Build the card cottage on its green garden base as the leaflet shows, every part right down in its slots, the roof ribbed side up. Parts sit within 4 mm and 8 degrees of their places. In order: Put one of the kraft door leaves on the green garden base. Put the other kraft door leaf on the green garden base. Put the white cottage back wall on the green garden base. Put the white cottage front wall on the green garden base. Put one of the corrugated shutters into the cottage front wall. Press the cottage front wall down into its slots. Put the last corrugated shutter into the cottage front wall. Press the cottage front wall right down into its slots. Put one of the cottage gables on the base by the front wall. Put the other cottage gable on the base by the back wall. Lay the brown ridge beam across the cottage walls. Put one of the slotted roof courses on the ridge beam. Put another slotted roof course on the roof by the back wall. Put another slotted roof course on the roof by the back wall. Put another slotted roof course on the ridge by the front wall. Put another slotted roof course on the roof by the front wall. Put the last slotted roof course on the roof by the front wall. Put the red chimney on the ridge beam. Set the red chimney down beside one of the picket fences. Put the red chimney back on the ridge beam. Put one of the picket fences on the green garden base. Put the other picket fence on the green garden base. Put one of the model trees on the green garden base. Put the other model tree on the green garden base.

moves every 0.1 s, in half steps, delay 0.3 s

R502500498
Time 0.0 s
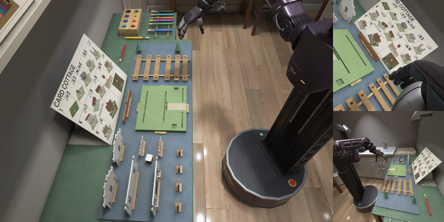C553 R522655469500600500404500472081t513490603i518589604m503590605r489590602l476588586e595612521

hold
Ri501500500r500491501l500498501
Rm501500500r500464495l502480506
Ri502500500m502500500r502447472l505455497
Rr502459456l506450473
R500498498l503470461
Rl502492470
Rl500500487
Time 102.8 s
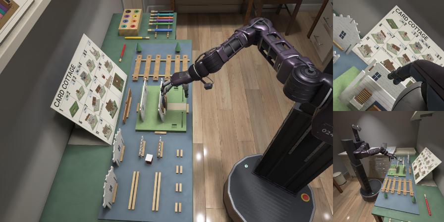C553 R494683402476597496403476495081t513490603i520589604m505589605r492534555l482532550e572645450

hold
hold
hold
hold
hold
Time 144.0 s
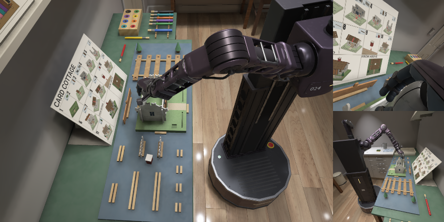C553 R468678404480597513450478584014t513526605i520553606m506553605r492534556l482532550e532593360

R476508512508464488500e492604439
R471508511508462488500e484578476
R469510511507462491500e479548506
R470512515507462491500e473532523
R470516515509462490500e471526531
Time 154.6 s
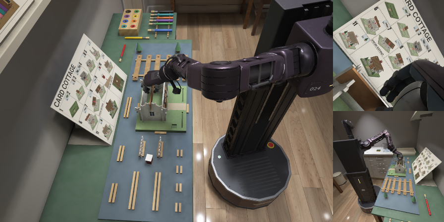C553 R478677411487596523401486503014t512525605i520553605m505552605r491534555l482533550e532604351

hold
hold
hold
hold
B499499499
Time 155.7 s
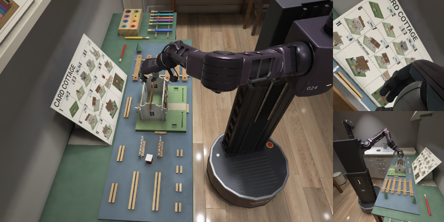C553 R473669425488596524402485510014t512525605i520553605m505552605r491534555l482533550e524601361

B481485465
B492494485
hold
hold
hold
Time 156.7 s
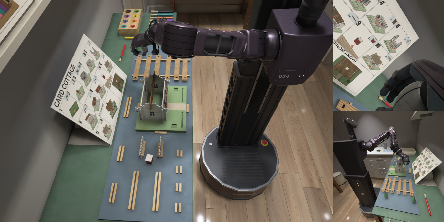C553 R465670458492596525404486525014t512525605i520553605m505552605r491534555l482533550e506601387

R497502509498498498500
R492520522493494497500
R487540533489492496500
R479566544487490494500
R474580553485488494500
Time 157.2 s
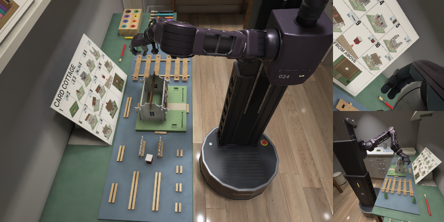C553 R464671460493597524404487523028t512519605i520559605m505560605r491534555l482533550e504601389

R473590557483486495500
R474590559483484495500
R475588557483486495500
R476586553485486494500
R481578542489490496500
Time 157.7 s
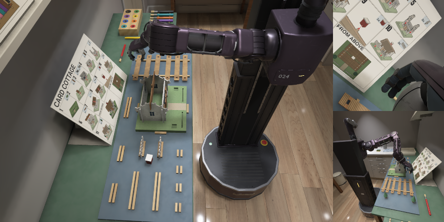C553 R457690472496599510401495514029t512519605i520560605m505560605r491534555l482533550e494617410

R487566529491492497500
R494548515
R499532506
R500516500500500502500
hold
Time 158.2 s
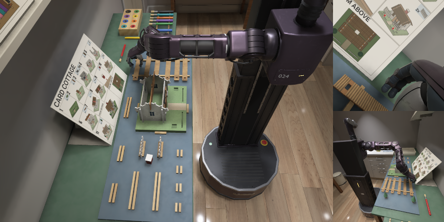C553 R453707481500600500400500506029t512519605i520560605m505560605r491534555l482533550e492634423

hold
hold
R500506500
R500514500
R500520500
R502520498
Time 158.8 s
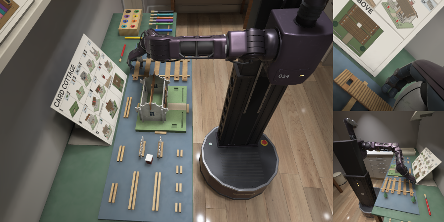C553 R453711482500600500400500506029t512519605i520560605m505560605r491534555l482533550e492638426

R502512498500500500500
hold
hold
Rt500506500i500496500m500495500
hold
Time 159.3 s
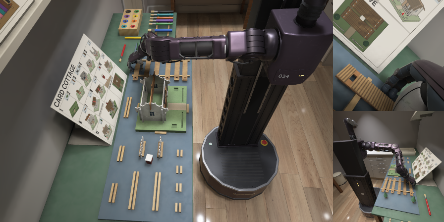C553 R452715482500600500400500506029t512519605i520560605m505560605r491534555l482533550e493640427

Rt500506500i500496500m500495500
Rt500503499i500499500m500499500
Rt501507498i500498500m500498499r500500499l500500499
Rt501512497i499496499m500495498r500500497l501500498
R502498498t501511497
R502488498t501511497i499494498m500494498r500500498l501501498
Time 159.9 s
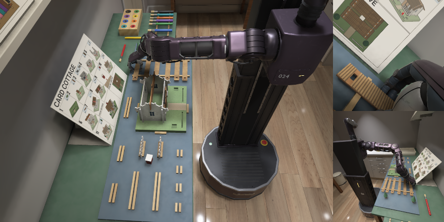C553 R452715482500600500400500506023t512521605i520557605m505557606r491534555l482533550e493640427

R502478498r500500498l501500498
R502470498r500500498l500500498
R502470498i500495499r500500498l500500498
R502480498
Rr500501498l500500498
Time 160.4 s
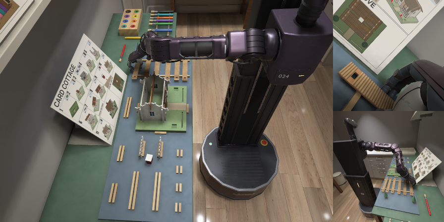C553 R452712482500600500400500506022t513523604i519557605m505557605r492534551l483533547e492639426

hold
hold
R504484497r500501498l500501499
R505468493500500498500
R507442479501500492500
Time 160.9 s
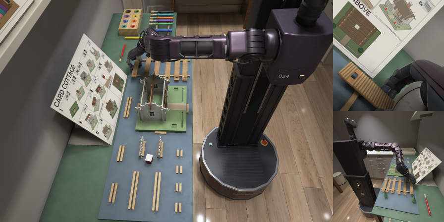C553 R452709482500600500400500506022t513523604i520557605m505557605r492534549l482533544e492637425

R509426460500500486500
R513420433498498478500
R518426412499498472500
R521440395498498466500
R522450389498500462500
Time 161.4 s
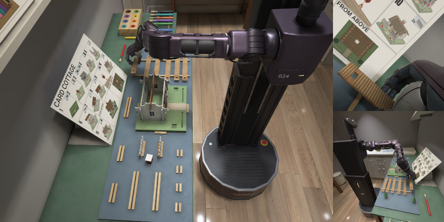C553 R454698477506600500400506506022t513523604i520557605m505557605r492535547l482534543e492631421

R523462383499500460500e525448423
R523468383499498460500e527464422
R524474380499498458500e527468435
R524474380497498458500e527470447
R524476378497498458500e529470455
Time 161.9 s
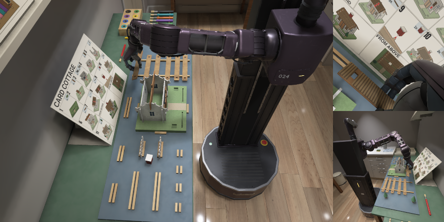C553 R460685449537593499407537505022t513523604i520557605m505557605r492535547l482534543e498610398

R525478382497498460500e525472467
R527486394498500464500e520478476
R526496414499500472500e514484486
R527508443499500480500e508488497
R521514468
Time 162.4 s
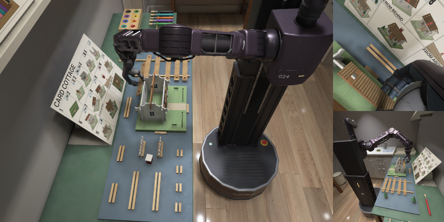C553 R467679421566576498425566503022t513523604i520557605m505557605r492535547l482534543e504603388

R514512487
hold
R504500499
hold
hold
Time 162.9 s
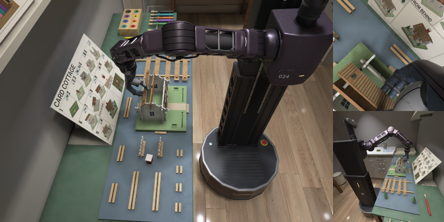C553 R471681413572569498431572503022t513523604i520557605m505557605r492535547l482534543e506601386

hold
hold
R504498501
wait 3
R502502500500500498500
R504504501
hold
R504502501
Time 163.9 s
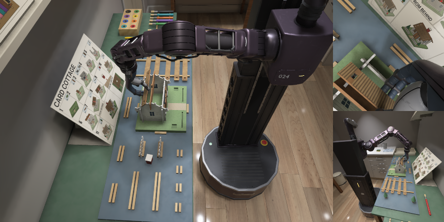C553 R471681413572569498431572503022t513523604i520557605m505557605r492535547l482534543e506601387

hold
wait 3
R502500500
R504502499
R506506499
R508506499
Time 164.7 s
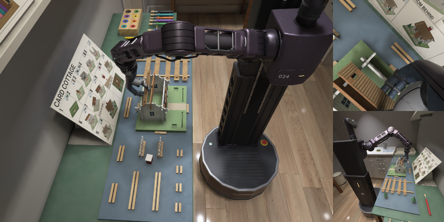C553 R471682413573569498431573503022t513523604i520557605m505557605r492535547l482534543e505601387

R506504499t500510498m500493498r500501500l500501499
R504502499
hold
hold
hold
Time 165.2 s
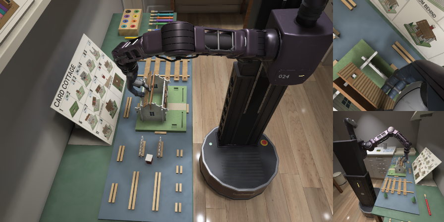C553 R472683413573569498431573503022t513523604i520557605m505557605r492536547l482535543e506601387

R502496500t500506499i500498500m500497499
Rt500501500i500501500m500499500
Rt500498500i500502500m500502500
R502498500t500497500i500503500m500503500
hold
Ri500500499
Rt500499500i500499500r500500501l501498502
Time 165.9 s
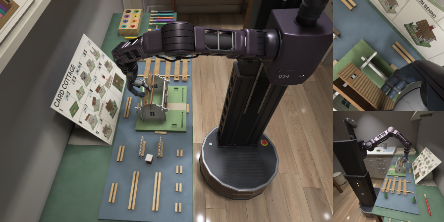C553 R472683413573569498431573503025t512521605i520559605m506558606r492536547l481535542e506601387

Ri500500501r500498505l501498505
Ri500500501
R498492500r500500503
R492482499r500500503
R481472509500500502500r500500502l500500501
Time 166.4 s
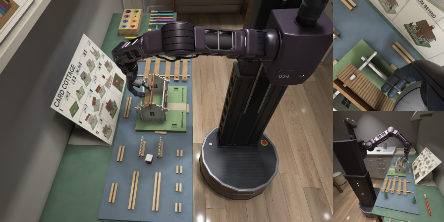C553 R472683413573569498431573503029t512519605i520560606m506560606r492534550l482533546e506601387

R472464527499500508500i500501500l500500501
R473472557501502518500r500500502l500500501
R482492588501502530500l500500501
R496516610502500538500l500500501
R503532615501500540500l500500501
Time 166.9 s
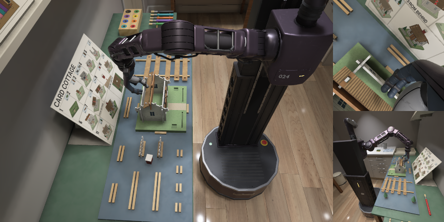C553 R468679415571570498430571503029t512519605i520560606m506560606r492534554l482533548e505601388

R507538616503500542500l500500501
R509540616503502542500e486496584
R511540616505502540500e484506588
R513544615505500540500e481522590
R513548611505500540500e478540587
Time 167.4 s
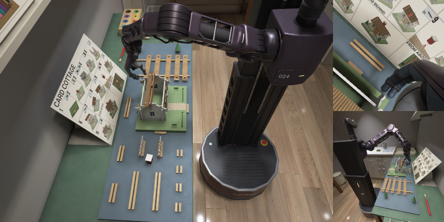C553 R465682440548588497412548503029t512518605i520561606m506560606r492534555l482533549e503596402

R512552607504502538500e472568574
R507554592504502534500e467592546
R504552570503500528500e462628513
R502550548503498520500e467640487
R504552536503500516500e478638492
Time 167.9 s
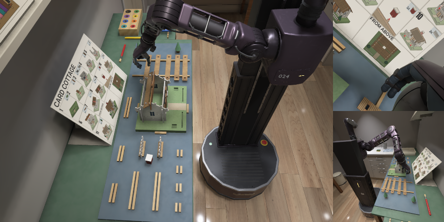C553 R466695470515599499401515506029t512518605i520561606m506560606r492534555l482533550e496607425

R506550525502500512500e492604501
R507544517
R503532508501500504500
hold
R502502498
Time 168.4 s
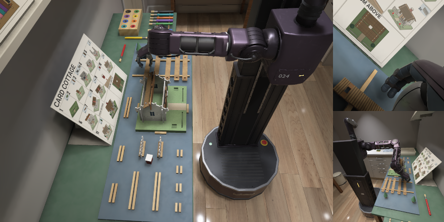C553 R466707481501600500400501505029t512518605i520561606m506560606r492534555l482533550e492635424

hold
hold
hold
hold
hold
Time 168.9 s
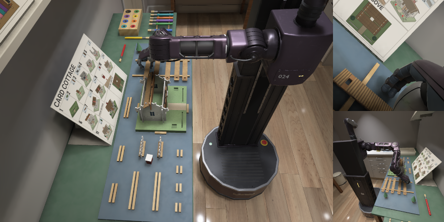C553 R466710481500600500400500505029t512518605i520561606m506560606r492534555l482533550e492636424

R501498496
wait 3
R502506498
R502514498500502498500
R504522497
R502520498
R502512498
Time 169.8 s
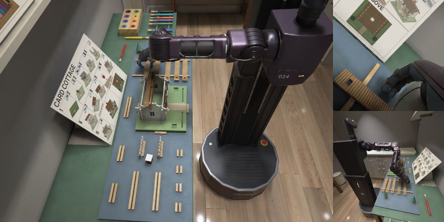C553 R466711481500600500400500505029t512518605i520561606m506560606r492534555l482533550e492637424

hold
hold
Rt500506500i500493500m500494500
hold
Rt500506500i500493500m500494500
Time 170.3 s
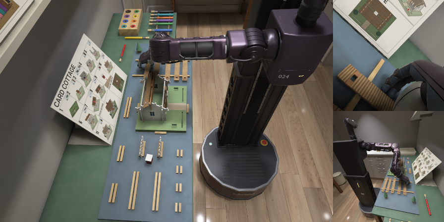C553 R466715481501600500400501506029t512518605i520561606m506560606r492534555l482533550e492639425

Rt501505499i499497499m500498499
Rt501510497i499496498m500497498r500500499l501500499
Rt501514496i499494498m499495497r500500497l501500498
hold
R502488500t501512497r500500498l500500498
